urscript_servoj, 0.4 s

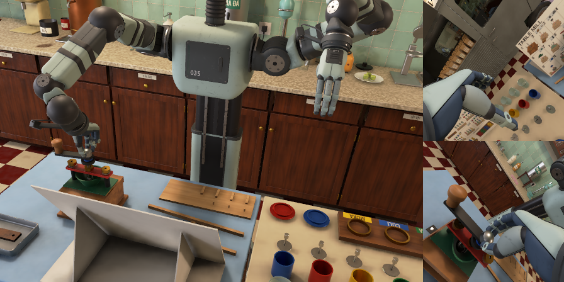R joints 117 0 -19 68 -64 -83 -135, 465 -250 205, -1 0 -100, -100 -6 1, 20, tips 13 23 104, 20 55 105, 5 55 105, -8 34 53. L joints 170 61 47 110 79 -17 -47, 438 344 445, 0 0 -100, -100 0 0, 81, tips 13 10 103, 18 -89 104, 3 -89 105, -11 -90 102. Torso joints 814. Base. Camera 1241 282 776, -84 -19 -51, -25 97 6
servoj([2.0344, 0.0014, -0.3273, 1.1807, -1.1235, -1.4503, -2.3638]) # right
rq_move(193) # right
set_thumb([0.013, 0.023, 0.104]) # right
set_index([0.020, 0.055, 0.105]) # right
set_middle([0.005, 0.055, 0.105]) # right
set_ring([-0.008, 0.034, 0.053]) # right
servoj([2.9656, 1.0661, 0.8196, 1.9266, 1.3861, -0.2892, -0.8148]) # left
rq_move(0) # left
set_thumb([0.013, 0.010, 0.103]) # left
set_index([0.018, -0.089, 0.104]) # left
set_middle([0.003, -0.089, 0.105]) # left
set_ring([-0.011, -0.090, 0.102]) # left
set_torso([0.814])
set_base([0.000, 0.000, 0.0000])

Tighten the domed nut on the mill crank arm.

servoj([2.1305, 0.2923, -0.1202, 1.3311, -0.8291, -1.2797, -1.9537]) # right
rq_move(242) # right
set_thumb([0.014, 0.037, 0.100]) # right
set_index([0.019, 0.047, 0.103]) # right
set_middle([0.005, 0.047, 0.102]) # right
set_ring([-0.008, 0.034, 0.050]) # right
servoj([2.9659, 1.0675, 0.8189, 1.9262, 1.3863, -0.2888, -0.8163]) # left
set_base([0.000, 0.000, 0.0004])
